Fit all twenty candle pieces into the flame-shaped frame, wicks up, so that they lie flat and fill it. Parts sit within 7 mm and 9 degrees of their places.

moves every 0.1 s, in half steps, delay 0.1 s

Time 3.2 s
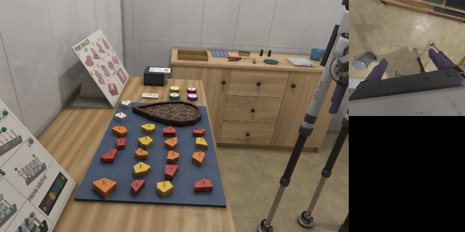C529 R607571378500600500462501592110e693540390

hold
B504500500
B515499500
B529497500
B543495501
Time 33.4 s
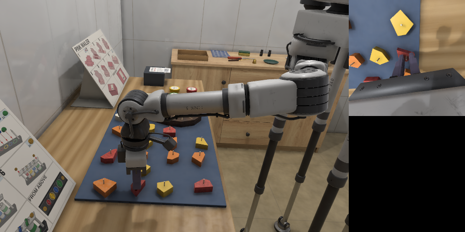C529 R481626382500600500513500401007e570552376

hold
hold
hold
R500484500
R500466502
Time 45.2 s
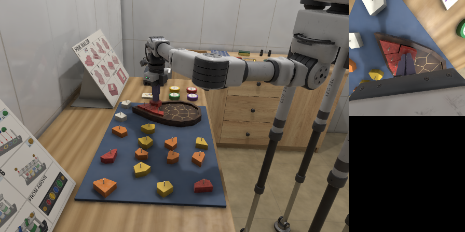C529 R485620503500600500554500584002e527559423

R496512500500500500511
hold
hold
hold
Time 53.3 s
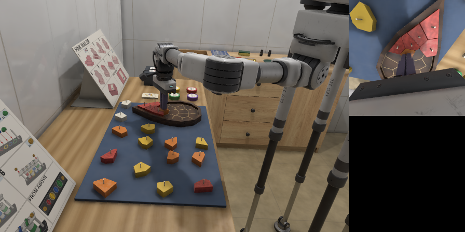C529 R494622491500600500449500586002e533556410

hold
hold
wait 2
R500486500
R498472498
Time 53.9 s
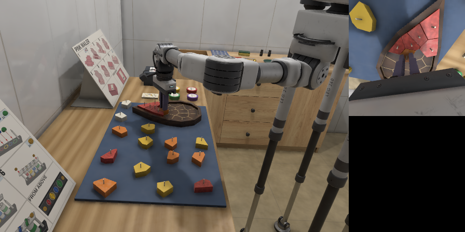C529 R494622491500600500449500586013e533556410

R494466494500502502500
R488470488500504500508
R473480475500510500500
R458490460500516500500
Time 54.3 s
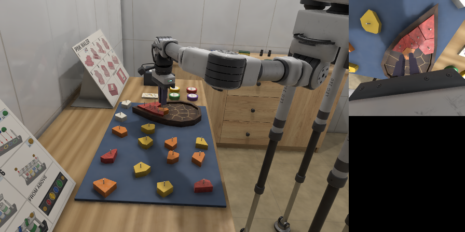C529 R492616489500600500451500587013e534553409

R440496442500524500500
R427498431500530500500
R421500425500532500500
R421502425500530502500
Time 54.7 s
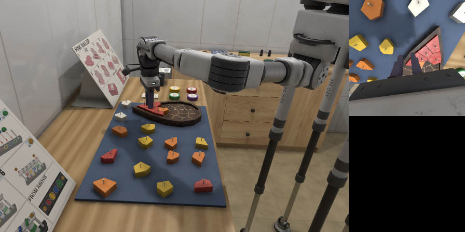C529 R478615476500600500469500595021e536554406

R421506423500530502500
R423512425500532502500
R434518438498528502500
R448524454498520500500
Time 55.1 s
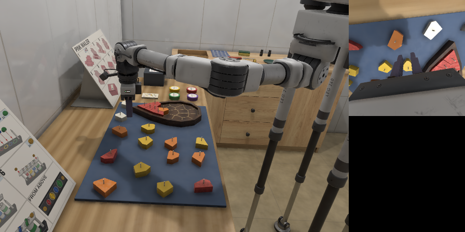C529 R462616460500600501491499600021e535556406

R467524471500512500500
R481520483500508502500
R494514492
R498508498
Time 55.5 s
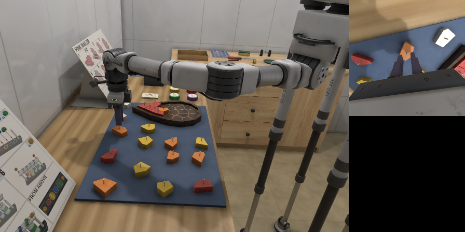C529 R456621454500600500500500600021e534559408

hold
hold
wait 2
R500512500
R500522502
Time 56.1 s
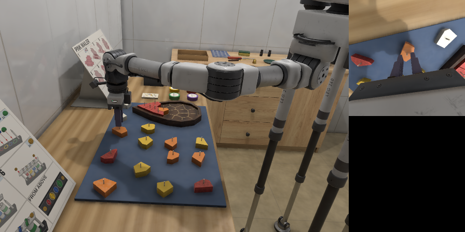C529 R456621454500600500500500600021e534560408

R500524502
R500516500
R500508498
hold
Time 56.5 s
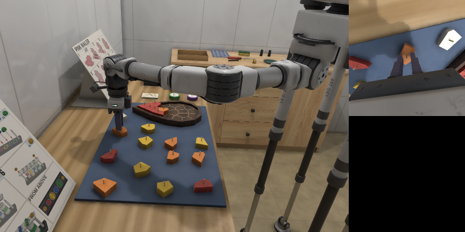C529 R455626454500600500500500600021e534562409

hold
R500500500500500500479
hold
hold
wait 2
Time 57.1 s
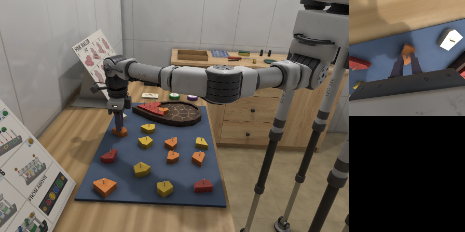C529 R455626454500600500500500600012e534562408

hold
hold
hold
R500484500
R500466502
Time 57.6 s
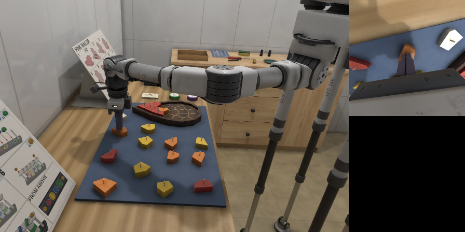C529 R455626454500600500500500600001e534562408

R504448504500494500500
R512440508500484500500
R525444515500468500500
R539456525500452498500
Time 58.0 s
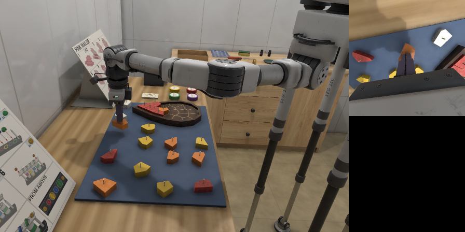C529 R457616455500600500494500600001e534557408

R557476538500432498500
R570488545500416500500
R576496549500410498500
R576498549500408498500
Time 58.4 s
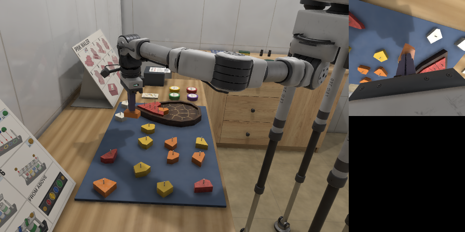C529 R468610462499600500449500586001e538552404

R576500549500406498500
R576500549500406498500
R576500549500408498500
R574502547500410500500
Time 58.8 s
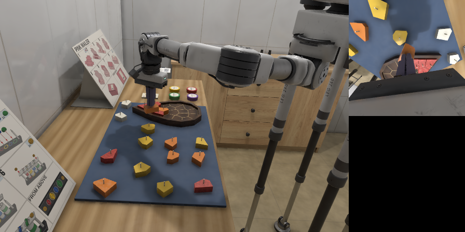C529 R484610473500600499406500534001e540547402

R562504540502422500500
R549510530502440498500e500496502
R531516519500460498500
R516522511500478500500
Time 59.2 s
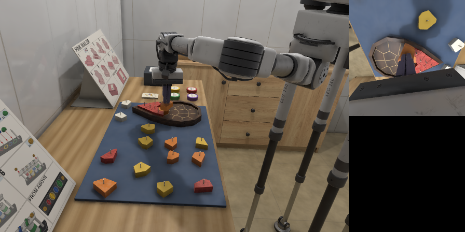C529 R498611482500600500402500478001e541543402

R506520506500490500500
R502514502
R500508500
R500504500
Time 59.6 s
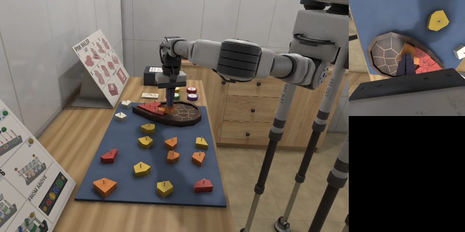C529 R500615483500600500405500468001e540544403

hold
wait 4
R500504500
R500508500
R500518500
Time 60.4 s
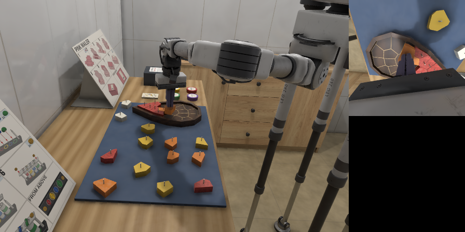C529 R500616483500600500405500468001e540545403

R500524500
R498524500
R496520500
R494514500
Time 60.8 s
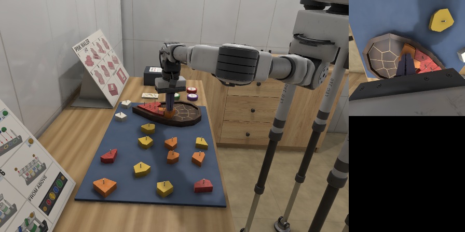C529 R500620483500600500405500468001e539547403

R496508500500500500512
R500504500
hold
hold
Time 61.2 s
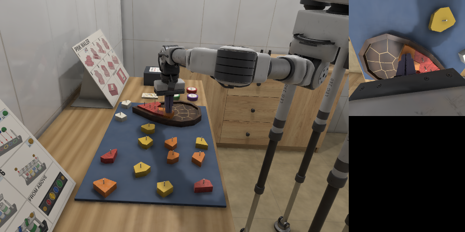C529 R499622483500600500405500468001e539548404

hold
hold
hold
hold
R500486500
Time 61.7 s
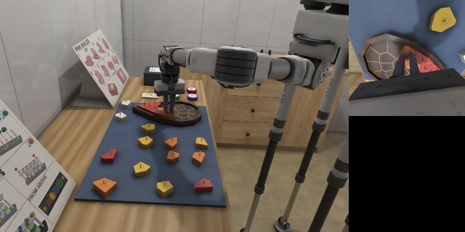C529 R499623483500600500405500468013e539548403

R500472498
R500466492500506500500
R501472484500514500507
R503482464500526500500
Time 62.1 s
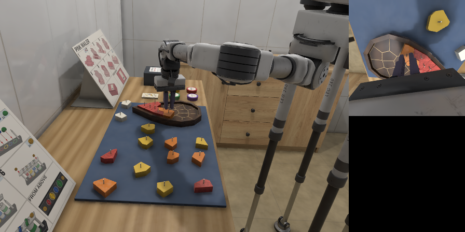C529 R499617482500600500404500471013e540546403

R504488442500540500500
R507494418502558500500
R508498400502572500500
R508500392500578502500
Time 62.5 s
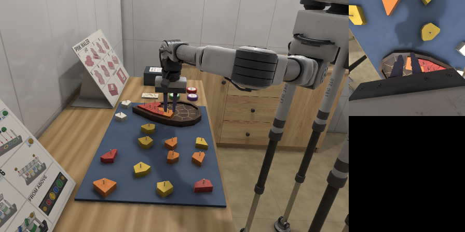C529 R501615468500600500400500506020e547546394

R510500392500578502500
R510500392500578500500
R510502390498580500500
R510506390498580500500
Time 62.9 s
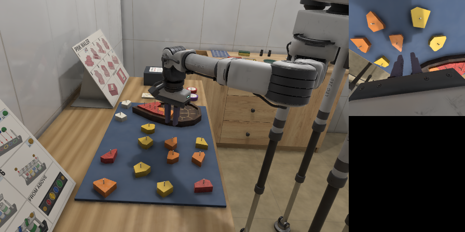C529 R503615444500600501420500560020e563549380

R510510394500578500500
R507518412500566500500
R505522430500550502500
R504524456498534500500
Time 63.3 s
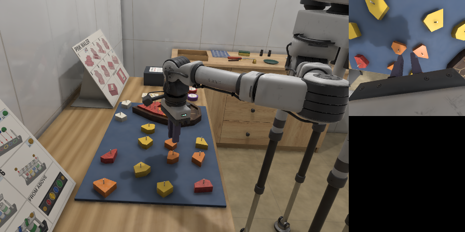C529 R505618423500600500460500592020e578553372

R501520476498520500500
R500514490
R500508496
hold
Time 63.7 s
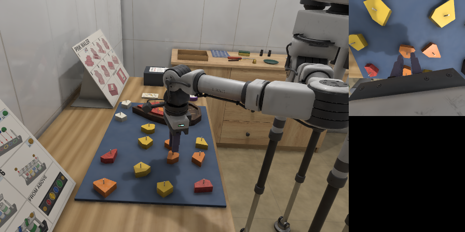C529 R505622418500600500472500596020e582556370

hold
hold
R500512500
R500524500
R498524502
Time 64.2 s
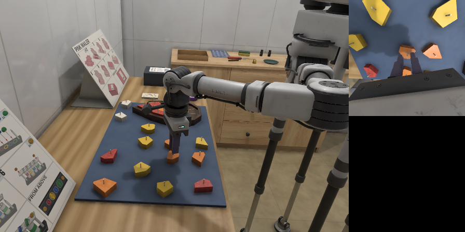C529 R505623418500600500472500596020e581556370

R498516502
R500508500
hold
hold
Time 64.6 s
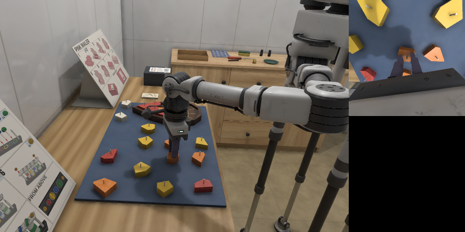C529 R505626418500600500472500596020e581558370

R500500500500500500480
hold
hold
hold
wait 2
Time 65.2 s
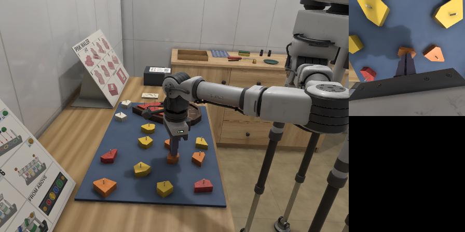C529 R505626418500600500472500596002e581558370

hold
hold
R500484500
R500466502
R498448508500496500500
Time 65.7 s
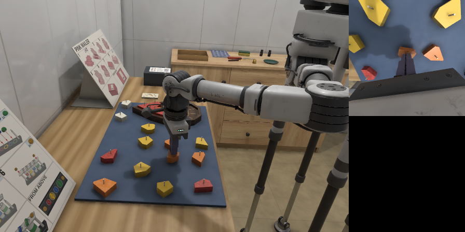C529 R505624418500600500472500596001e581558370

R499440516500490500500
R495446538500478500500
R492458560500466500500
R487474587500452498500
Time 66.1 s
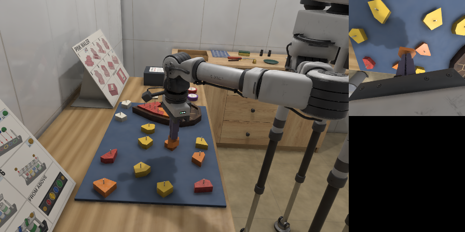C529 R504613424500600500461500592001e579552371

R486488607500442498500
R484496615500438500500
R484498617500436500500
R484500617502434500500
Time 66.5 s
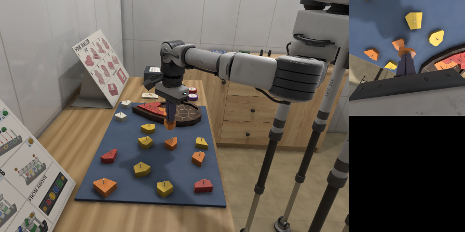C529 R501610447500600499426500568001e565546380

R484500615502434500500
R484500615500434500500
R484500615500436500500
R484500615500436500500
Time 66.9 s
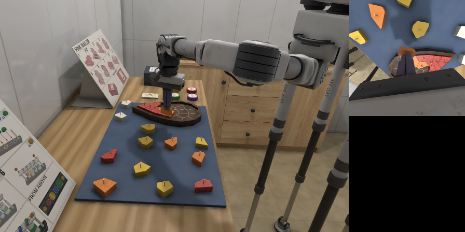C529 R497610472500600499403500525001e548543394

R484502611500436500500
R488504595500446500500
R491510574500458500500
R494516548502472500500
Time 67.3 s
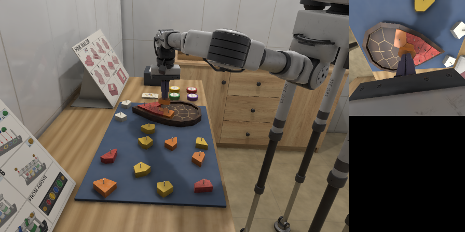C529 R494611494500600499401500483001e535541412

R497522526502484500500
R498520508
R498514502
R500508500
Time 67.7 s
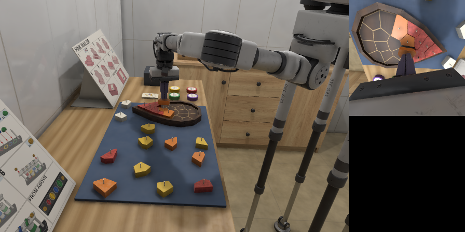C529 R494615499500600500404500472001e532542418

R500504500
R500502500
hold
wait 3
R500504500
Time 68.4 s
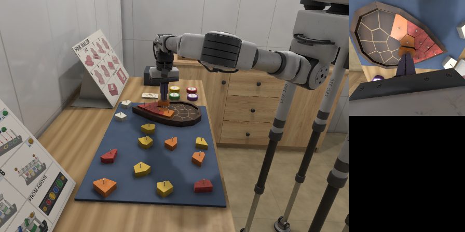C529 R494616499500600500404500473001e531543418

R500508500
R502514502
R500520500
R498524498
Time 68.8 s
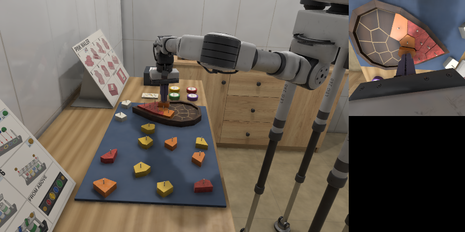C529 R494618500500600500404500473001e531544418

R496522498
R496516498
R498510498500500500512
hold
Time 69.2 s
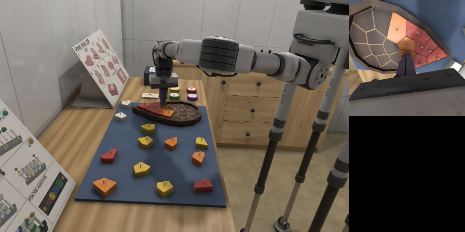C529 R493622499500600500404500473001e530546419

R500502500
hold
hold
hold
R500484500
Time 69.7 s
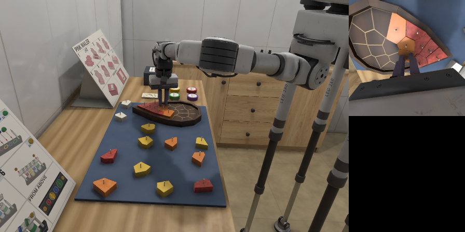C529 R493623499500600500404500473013e530547419

R500472498
R498468492
R495472482500502500507
R489480462
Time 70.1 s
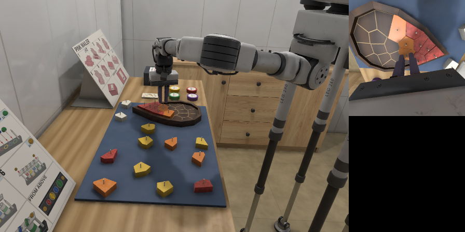C529 R493618498500600500404500473013e531544418

R482488441500504500500
R475494415500506500500
R468498397500508500500
R466500387500508500500
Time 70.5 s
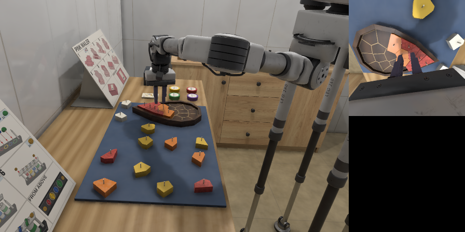C529 R489615486500600500403500476020e536543410

R466500387500508500500
R466500387500506502500
R466500387500506502500
R466500385498508500500
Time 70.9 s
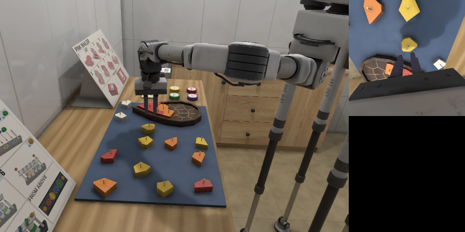C529 R482615462500600501402500481020e545545397

R466502387498508500500
R466502387500508500500
R466500387500508500500
R466500387498506500500
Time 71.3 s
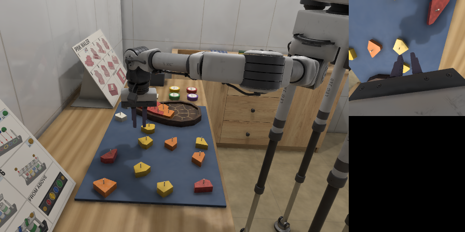C529 R474615437500600500401500487020e551547390

R466500387498506500500
R466502385500508502500
R466502385500508502500
R466506387498508500500
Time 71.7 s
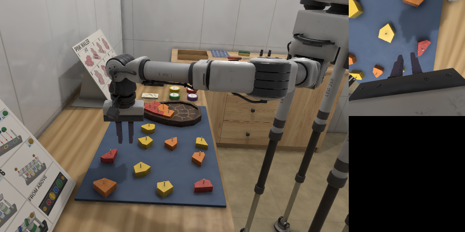C529 R467615412500600501400500493020e554550387

R466510391498508500500
R473518409498506500500
R479522429498504500500
R484524455
